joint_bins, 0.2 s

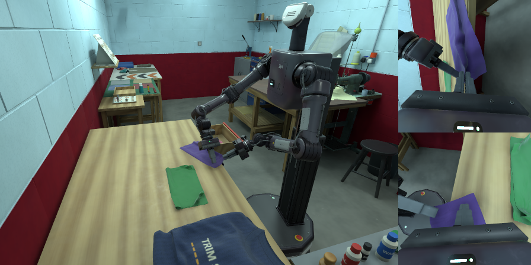R joints 47 9 -59 57 -71 -9 6, 468 84 817, -19 57 -80, 93 36 4, 0. L joints 13 28 -93 101 78 -37 -68, 399 59 822, 89 -2 -46, -46 2 -89, 3. Torso joints 780. Base. Camera 680 1085 1463, -12 -90 -42, -99 13 0

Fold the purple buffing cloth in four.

132 122 127 117 129 131 124 10 130 135 131 132 116 130 135 12 128 128 128 128
